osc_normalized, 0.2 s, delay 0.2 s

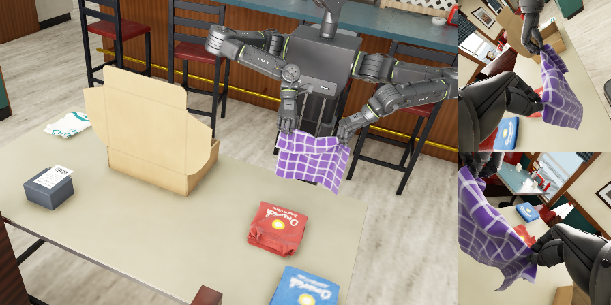R 440 7 283, 0 8 -100, 95 30 3, 0, tips 13 33 105, 18 42 106, 3 40 105, -10 38 102, -24 40 92. L 438 196 311, 0 0 -100, -43 90 0, 0, tips 13 -31 105, 17 -41 105, 2 -41 106, -10 -38 102, -23 -40 92. Base. Camera 1671 240 1031, -77 -28 -58, -40 91 9

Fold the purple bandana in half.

[0.049, -0.063, -0.040, -0.016, 0.002, -0.153, 1.00, 0.000, 0.000, 0.000, 0.000, 0.000, 0.000, 0.000, 0.000, 0.000, 0.000, 0.000, 0.000, 0.000, 0.000, 0.000, 0.049, -0.055, -0.032, 0.000, -0.010, 0.040, 1.00, 0.000, 0.000, 0.000, 0.000, 0.000, 0.000, 0.000, 0.000, 0.000, 0.000, 0.000, 0.000, 0.000, 0.000, 0.000, 0.000, 0.000, 0.000]
